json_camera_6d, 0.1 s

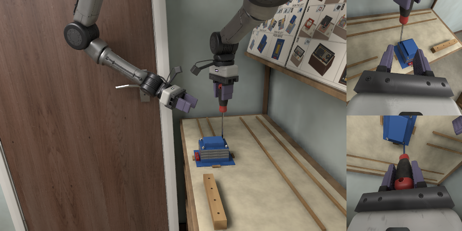R 171 -72 911, 5 94 34, -44 -29 85, 33. L 63 -39 977, 84 45 -30, -47 33 -82, 45. Base. Camera 489, -5 -94 -34
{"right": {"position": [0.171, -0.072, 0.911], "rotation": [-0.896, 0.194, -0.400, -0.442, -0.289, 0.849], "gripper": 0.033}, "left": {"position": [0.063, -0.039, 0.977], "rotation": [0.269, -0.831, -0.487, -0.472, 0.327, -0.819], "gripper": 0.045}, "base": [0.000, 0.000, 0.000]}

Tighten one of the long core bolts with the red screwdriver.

{"right": {"position": [0.170, -0.071, 0.911], "rotation": [-0.654, 0.292, -0.698, -0.755, -0.194, 0.627], "gripper": 0.000}, "left": {"position": [0.062, -0.039, 0.977], "rotation": [0.269, -0.831, -0.487, -0.472, 0.326, -0.819], "gripper": 0.045}, "base": [0.000, 0.000, 0.000]}
